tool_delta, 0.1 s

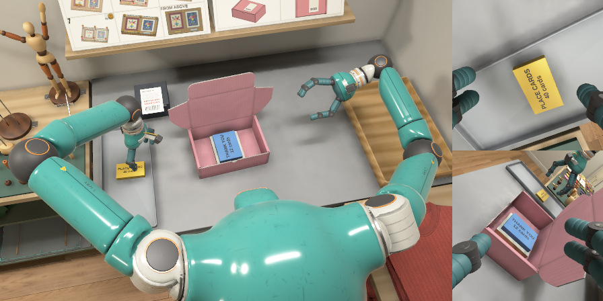R 259 925 726, -87 35 -34, -49 -65 58, 65, tips 0 -42 146, 12 40 147, -12 41 146. L -262 1043 621, -2 100 1, -32 0 -95, 89, tips 0 53 145, 12 -53 146, -12 -52 147. Base. Camera 1944, 0 85 52, 100 -1 0

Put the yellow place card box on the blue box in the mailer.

R500500500500500500501t500500500i500500500m500501500 L482503503498502466500i500500500m500500500 B500500500
